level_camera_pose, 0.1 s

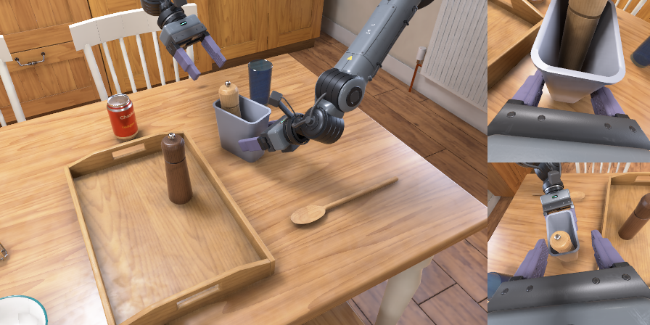R -88 471 873, 59 58 -55, -68 0 -73, 72. L 23 627 807, -66 54 52, 62 0 78, 74. Base. Camera 1444, -1 66 75, 100 1 0
R478618468559558445432500427072 L506657452434554552562500578074 B500500500

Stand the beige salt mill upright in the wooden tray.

R480618473564557448437500422072 L506658452434555552562500578064
